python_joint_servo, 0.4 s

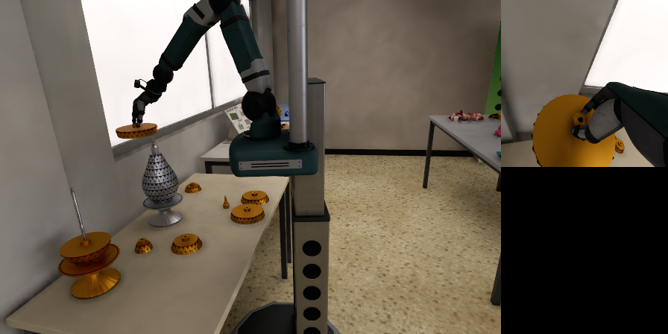R joints 20 10 122 4 32, 568 -155 478, 29 24 -93, 70 -71 3, 13, tips 15 27 124, 15 65 125, 6 45 63. Torso joints 783. Base. Camera -9 1052 677, 10 -94 -31, -99 -8 -6
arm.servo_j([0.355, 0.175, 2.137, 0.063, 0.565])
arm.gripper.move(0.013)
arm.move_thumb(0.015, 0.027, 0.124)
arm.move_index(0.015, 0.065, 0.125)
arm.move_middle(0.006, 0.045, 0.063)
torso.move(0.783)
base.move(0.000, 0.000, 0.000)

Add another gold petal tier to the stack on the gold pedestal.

arm.servo_j([0.155, 0.226, 2.144, 0.003, 0.575])
arm.gripper.move(0.000)
arm.move_thumb(0.016, 0.042, 0.120)
arm.move_index(0.017, 0.049, 0.120)
